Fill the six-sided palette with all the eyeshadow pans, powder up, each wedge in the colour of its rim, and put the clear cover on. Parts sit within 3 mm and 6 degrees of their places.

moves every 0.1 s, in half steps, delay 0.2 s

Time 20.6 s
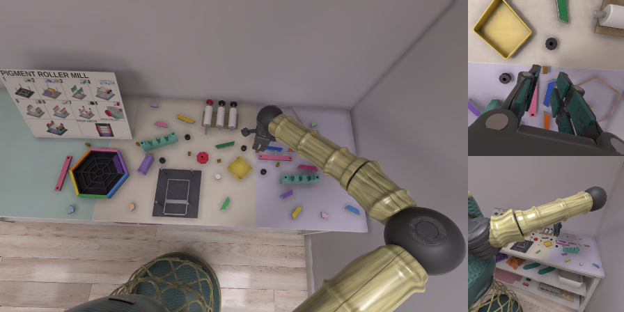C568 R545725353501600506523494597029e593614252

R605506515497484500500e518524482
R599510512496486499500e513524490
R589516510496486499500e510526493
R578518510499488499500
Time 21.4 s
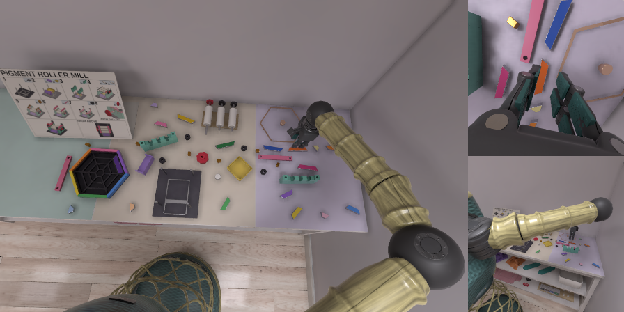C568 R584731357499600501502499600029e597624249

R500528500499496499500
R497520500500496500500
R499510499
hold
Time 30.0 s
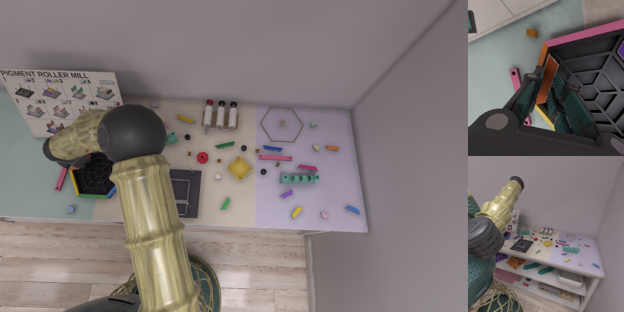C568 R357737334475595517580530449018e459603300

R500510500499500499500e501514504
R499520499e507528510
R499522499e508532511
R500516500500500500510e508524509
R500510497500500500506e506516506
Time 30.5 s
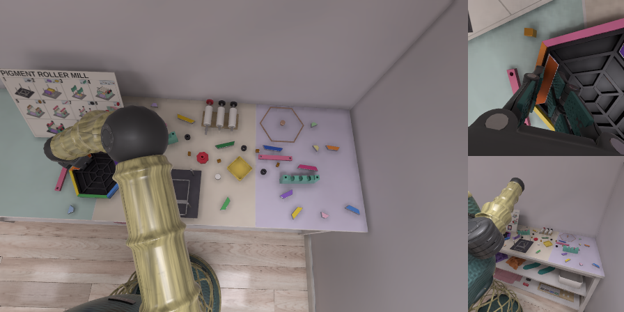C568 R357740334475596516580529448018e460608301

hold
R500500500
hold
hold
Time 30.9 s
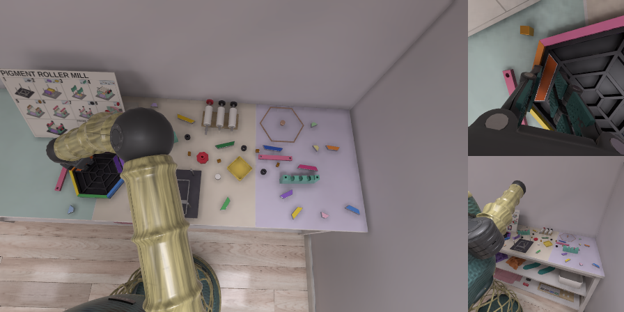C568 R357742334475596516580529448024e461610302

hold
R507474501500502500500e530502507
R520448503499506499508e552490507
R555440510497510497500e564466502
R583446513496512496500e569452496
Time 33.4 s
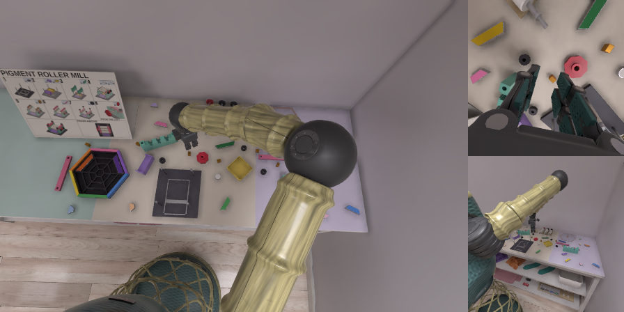C568 R472726355496600507542508410032e546595286

R593514517496514496500e543518483
R582518515494512497500e535520487
R568522512496510499500e525520492
R555528510497508497500e518522496
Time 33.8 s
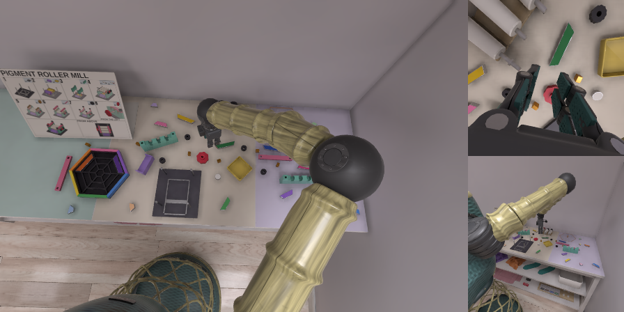C568 R493729358499600503533503406032e555599282

R532532507497508497500
R514534503499506499500
R503530500499504499500
R499522499
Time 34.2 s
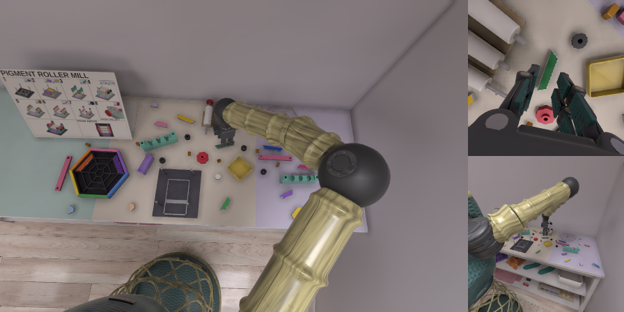C568 R503736360500600500527500404032e557604283

R497510500
hold
hold
hold
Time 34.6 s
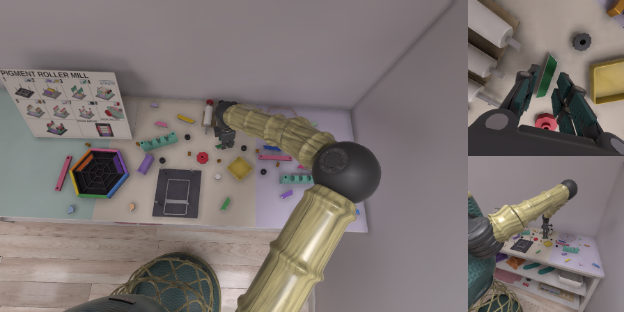C568 R503740360500600500526500403032e556605284

R500500500
R499508499500502500500
R499522496e501514504
R499528496500502500500e504520504
R501522499e500516506
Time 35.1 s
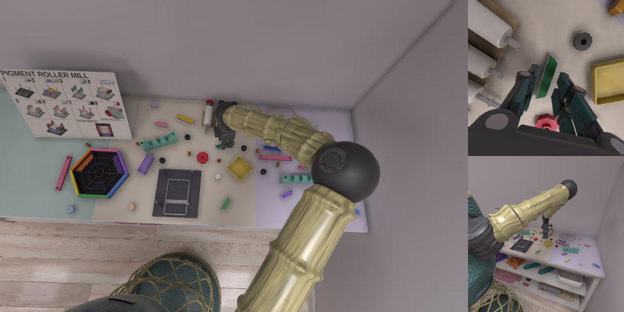C568 R503742360500600500525500403032e556607285

R500512500
hold
R499500499
R499500499500500500480
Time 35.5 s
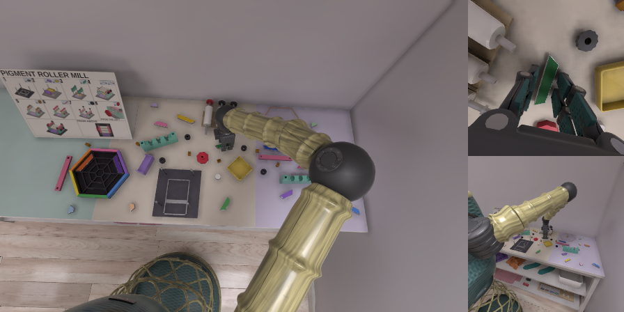C568 R503745360500600500525500403032e556609285

R500500500
hold
hold
hold
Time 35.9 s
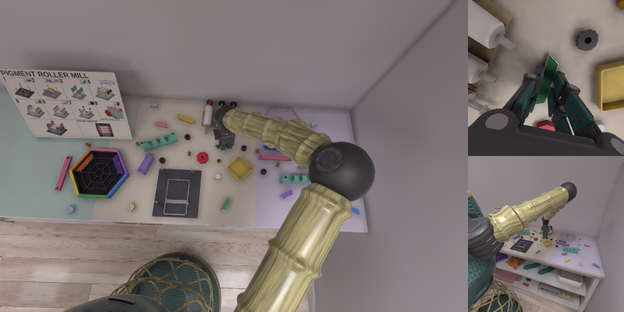C568 R503745360500600500525500403018e556609285

hold
R499476499501494501490
R496450499503486500500
R487432496503476500500e513464479
R476430490501466501500e514466477
R465432487501462501500e511468480
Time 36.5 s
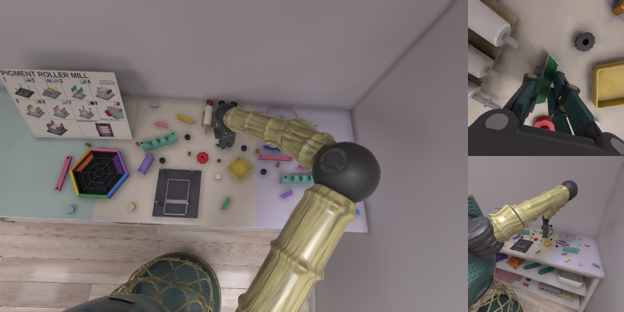C568 R503738359500600501531501405018e558604283

R455438483503460503500e506470483
R444448477503460503500e499476490
R436456476503460503500e494480494
R432466474503462503500e490486501
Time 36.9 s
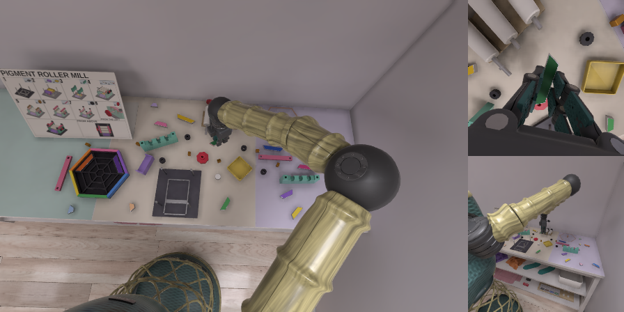C568 R495724356498600503557504418018e559597279

R429474474503462503500e487492504
R428478473501462504500e484494507
R428482473501460504500e484498510
R427486471501460504500e486502511
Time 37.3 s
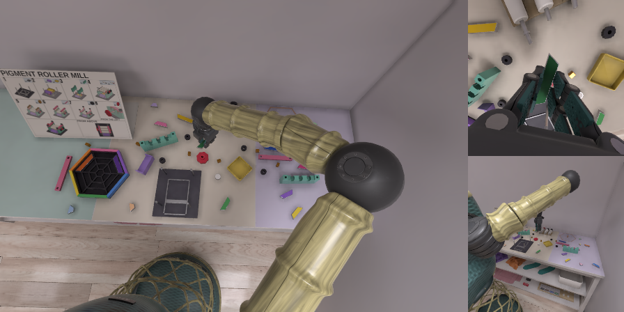C568 R480717351495600505578507438018e556594280

R425490470501460504500e482508515
R427494471501462504500
R427494471501462504500
R425498470500460506500e474512520
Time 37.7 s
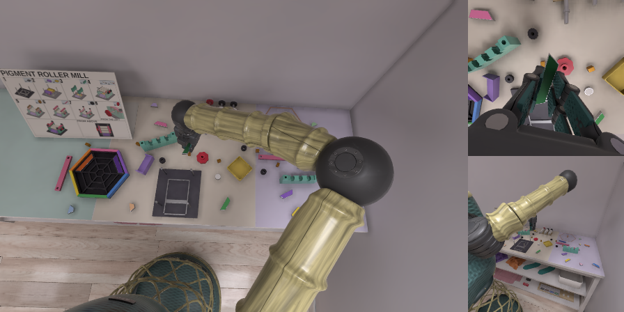C568 R464715345491600504593510464018e552595283

R424498471500460506500e474518523
R427502471500462506500e474520523
R425502470501462504500e466520525
R425504470500460503500e466522525
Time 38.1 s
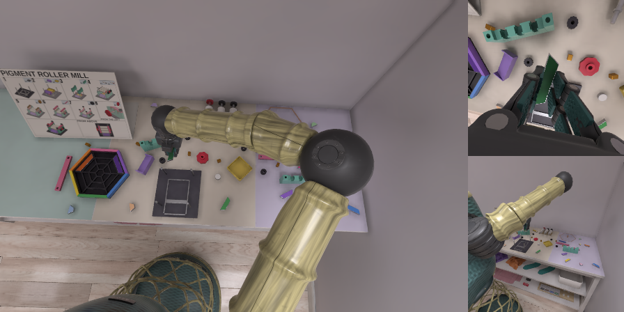C568 R448714338487599501599513492018e545597287

R427504471499460504500e463522525
R425506470499460504500e462524527
R425506470499462504500e459526527
R425504470499462504500e457526525
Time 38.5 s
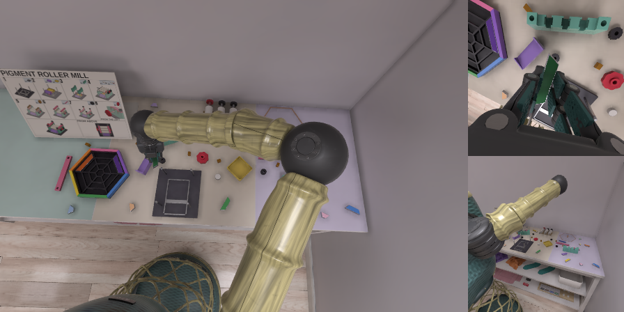C568 R432715332485599496597515521018e537602293

R425506470497460506500e455530525
R427508471499460504500e452530525
R428510470499462504500e449532525
R428510470499462504500e448532524
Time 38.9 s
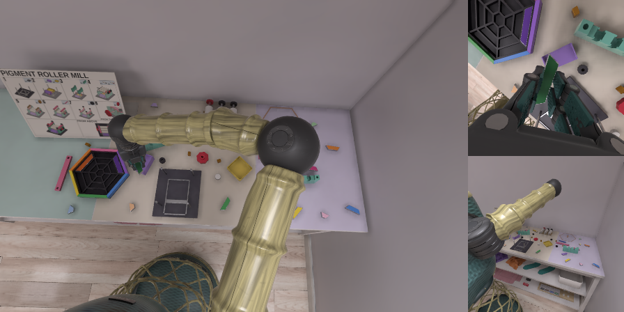C568 R416716326484598491586518548018e527608299

R425508470496462504500e443530522
R427512471497462503500e438536522
R427514471497460503500
R429516471497460503500
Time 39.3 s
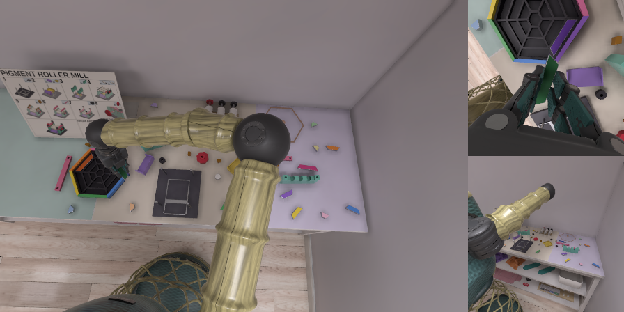C568 R400719319485598484568522570018e514615304

R428516470497462503500e433534515
R429520471497462503500e432540514
R434524473497462503500e432540511
R441526477497466503500e435540508
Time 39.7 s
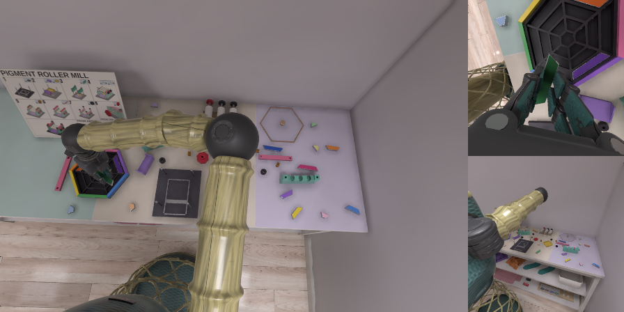C568 R385722313489597478544524586018e499623307

R451530479499470501500e443536505
R465534484499474501500e453536504
R479538490499476501500e466536503
R490536496499480501500
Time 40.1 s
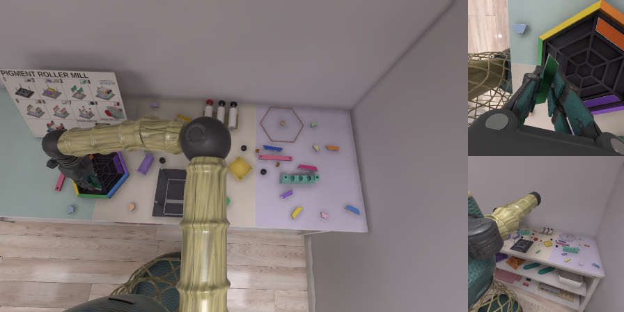C568 R373728308494596474521527594018e487631309

R497530497499484501500
R500522500500488500500
R500516500500492500500
R500508500
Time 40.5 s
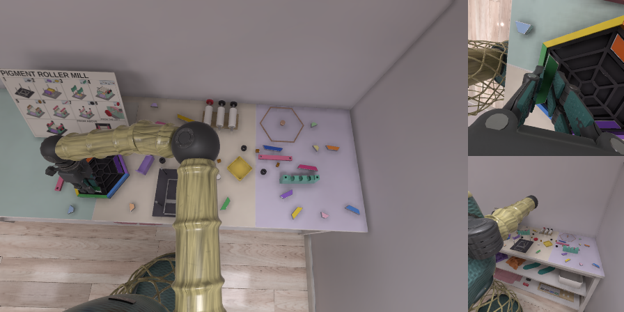C568 R371736307497596472507528596018e483636309

hold
hold
R500500500499500499500
hold
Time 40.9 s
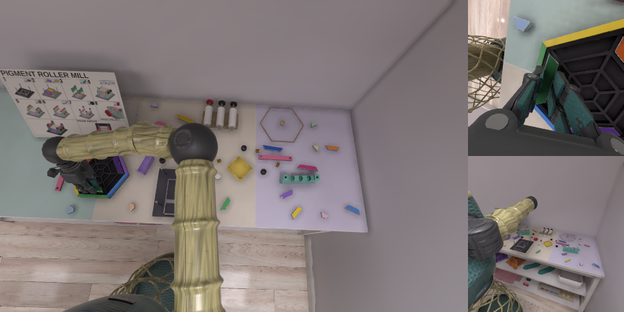C568 R371737307498596472505528596018e482637309

hold
R501506499
R503514497
R501518499e500514500
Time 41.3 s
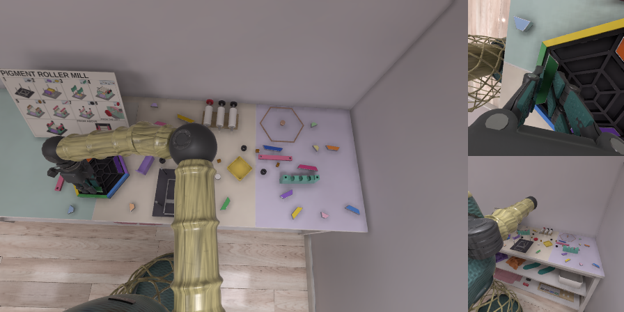C568 R371737307499596471505529596018e482637309

R500516500e499518501
R500512500
R500508500500500500510
R500508497500500500506
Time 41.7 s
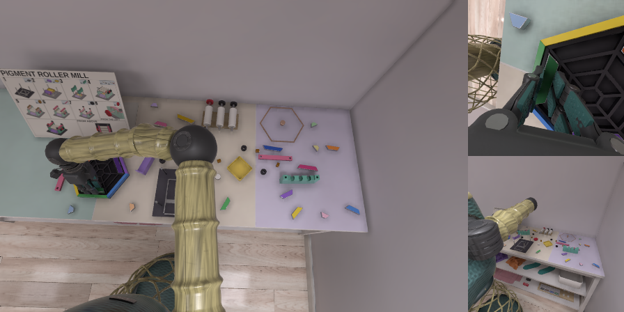C568 R371741307499596471505529596018e482640309

hold
hold
hold
hold
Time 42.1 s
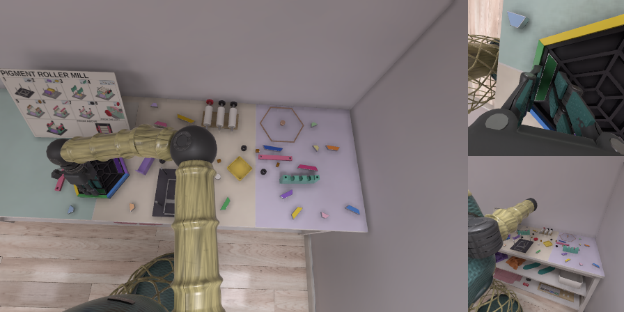C568 R371742307499596471505529596024e482641309

R503472500
R508444503501500499503
R528420509503500500500e535448499
R551416512503502500500e561442496
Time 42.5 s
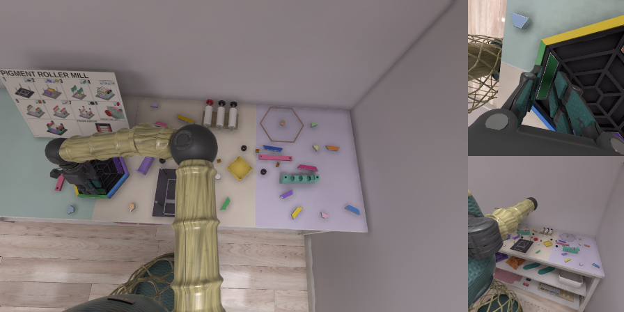C568 R372736307499596472505528596025e483636309

R575426522503502500500e578444493
R589440527504502499500e586452490
R597456527504502499500e593460486
R602468529e593468483
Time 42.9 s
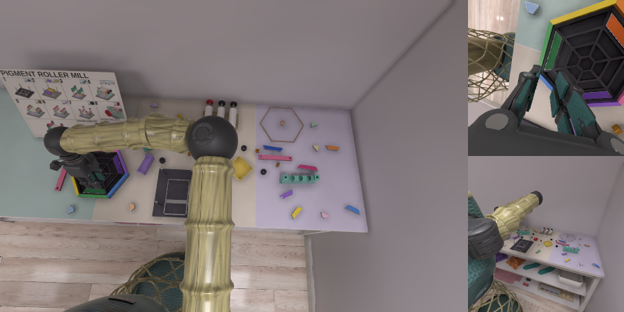C568 R386720311499597475506525597027e499624308

R606478530503500500500e598474479
R606486530504502499500e593484478
R607492529504502499500e592484474
R607494529504502499500e589486471
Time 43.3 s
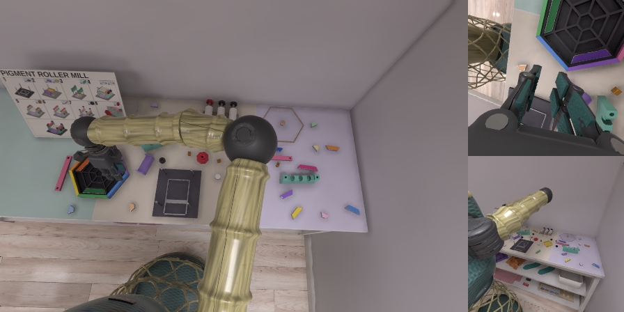C568 R409715318498598478507522597027e520619303

R606496530504500499500e585492469
R606500530504500499500e582494466
R607504529504502499500e584492462
R606504530504502499500e578498462
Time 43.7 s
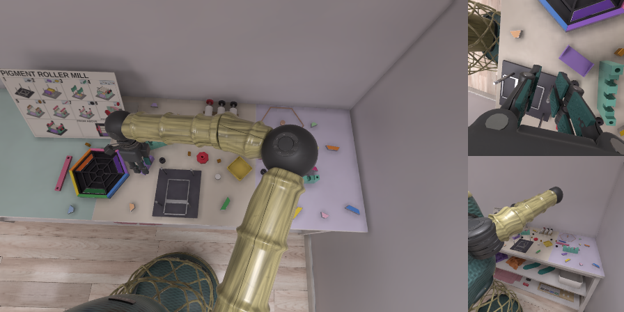C568 R432714324498598481508519598027e539616296

R607504532504502499500e578500459
R606508530504502499500e572502459
R606510530506502497500e568502458
R606510530e567504456
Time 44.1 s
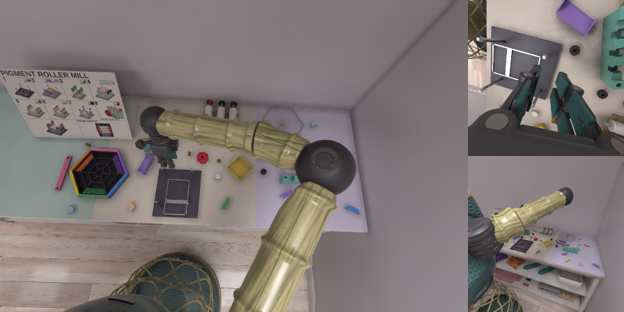C568 R455716331498599484510516598027e556616288

R605510529504500499500e560504458
R605512529504500499500e558506456
R606512530504502499500e555508456
R606512530504502499500e553510456
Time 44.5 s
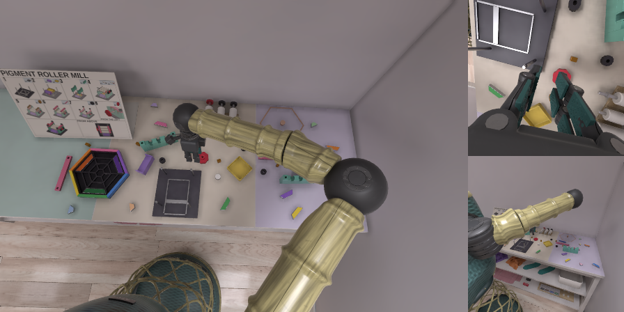C568 R478718337499599488511512599027e570618278

R606514530507502499500e550510456
R603514530e545510458
R606514530504502499500e543514461
R606516530506502497500e540512461
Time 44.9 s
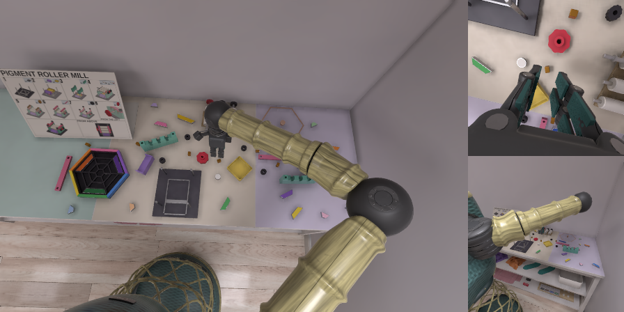C568 R501721344499600491512509599027e581620269

R606518530506502497500e534516466
R603516530504502499500e531516466
R600518530506502500500e528516469
R597520527507502499500e524516473
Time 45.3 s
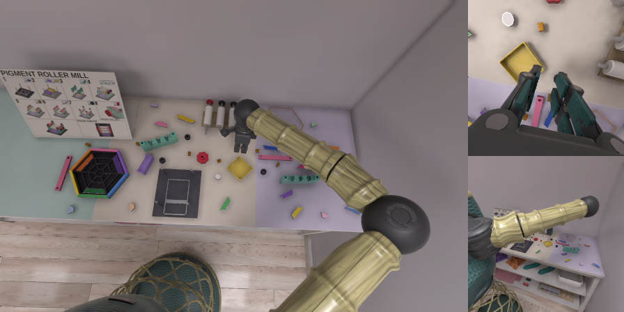C568 R525725350499600494514506599027e589624261

R588522526e518516479
R579524523504500499500e513520487
R565526520504500499500e510518490
R551528514e507516493
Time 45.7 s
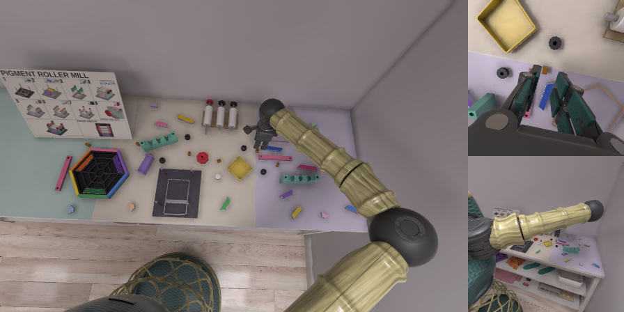C568 R544730355499600497514503599027e593628256

R530534507503502497500e501518501
R513534504
R501528501
R499520499503500500500
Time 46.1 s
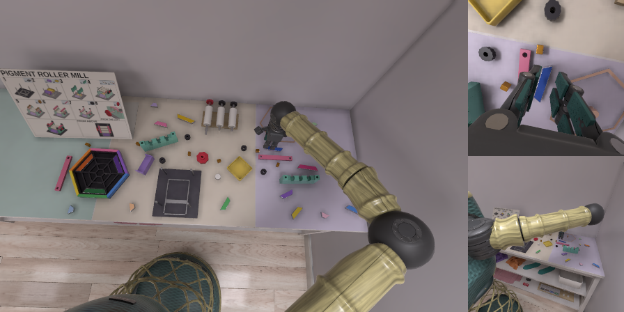C568 R552737358500600499515501599027e593631256

R499512499
hold
hold
hold
